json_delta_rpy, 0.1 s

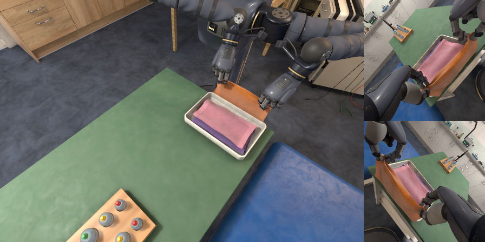R 312 175 139, -8 -3 -100, 94 33 -8, 2, tips 17 41 123, 23 59 125, 7 56 125, -10 43 56, -22 42 51. L 312 373 139, -15 4 -99, -95 26 16, 5, tips 17 -40 123, 24 -61 125, 6 -59 124, -10 -43 56, -22 -42 51. Base. Camera 855 425 679, -41 -37 -83, -66 75 0

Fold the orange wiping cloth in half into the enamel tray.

{"right": {"position": {"x": 7.3, "y": 0.4, "z": -0.1}, "rotation": {"roll": 0.1, "pitch": -0.2, "yaw": -0.3}, "grip": 0.00}, "left": {"position": {"x": 7.4, "y": 0.2, "z": -0.3}, "rotation": {"roll": 0.1, "pitch": -0.4, "yaw": 0.3}, "grip": 0.00}}
